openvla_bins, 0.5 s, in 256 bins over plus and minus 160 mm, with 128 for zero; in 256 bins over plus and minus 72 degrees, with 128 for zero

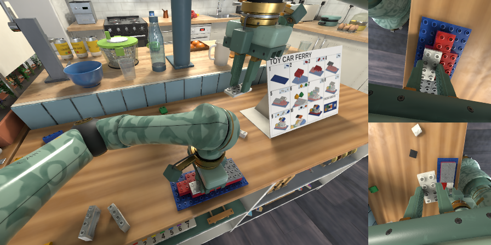R 134 -93 347, -1 74 67, 53 57 -63, 24. L 48 164 396, 0 74 67, -33 -64 70, 24. Base. Head 10 42. Camera 436, 0 -74 -67

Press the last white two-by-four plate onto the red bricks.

128 128 128 128 128 128 0 128 137 135 128 128 128 0 128 128 128 128 128
